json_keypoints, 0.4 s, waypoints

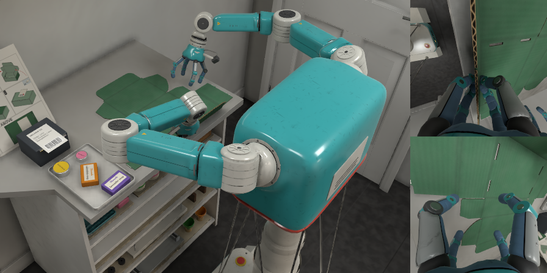R 582 -157 70, -2 44 -90, 59 73 34, 92, tips 0 -52 123, 53 0 123, 0 53 123, -53 0 123. L 417 51 35, 35 -19 -92, 73 67 14, 0, tips 0 7 122, 6 0 123, 0 -6 123, -8 0 122. Base. Camera -356 917 1164, 44 -56 -70, -77 -64 3
{"right": {"points": [583.5, -209.2, 178.2, 548.8, -197.9, 51.0, 614.2, -116.1, 89.3], "thumb": [0.0, -52.2, 123.5], "index": [52.9, 0.0, 123.5], "middle": [0.0, 52.7, 123.2], "ring": [-52.9, 0.0, 123.5]}, "left": {"points": [374.9, 74.7, 144.9, 424.2, 58.1, 36.3, 409.6, 44.7, 33.5], "thumb": [0.0, 7.1, 122.4], "index": [6.3, 0.0, 122.7], "middle": [0.0, -6.3, 122.6], "ring": [-8.4, 0.0, 122.2]}, "base": [0.0, 0.0, 0.000]}

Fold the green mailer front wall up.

{"right": {"points": [580.6, -221.8, 179.3, 545.7, -195.3, 56.0, 621.1, -133.3, 91.9], "thumb": [0.0, -48.2, 123.5], "index": [45.0, 0.0, 123.4], "middle": [0.0, 44.7, 123.2], "ring": [-45.0, 0.0, 123.4]}, "left": {"points": [377.6, 75.1, 160.0, 424.4, 58.1, 50.4, 409.8, 44.7, 48.0], "thumb": [0.0, -20.9, 99.4], "index": [-31.7, 0.0, 83.7], "middle": [0.0, 32.0, 83.3], "ring": [27.5, 0.0, 86.1]}}
